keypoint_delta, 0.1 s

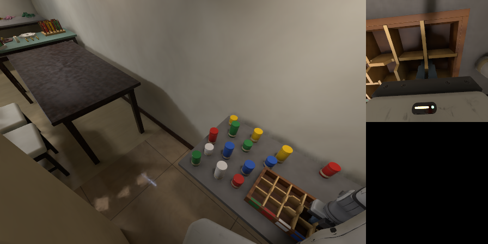R 534 746 162, 0 100 1, 73 0 -68, 5. Base. Camera 773, 0 71 71, 100 0 0

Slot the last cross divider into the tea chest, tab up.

R500503500488500512512500488 B500500500
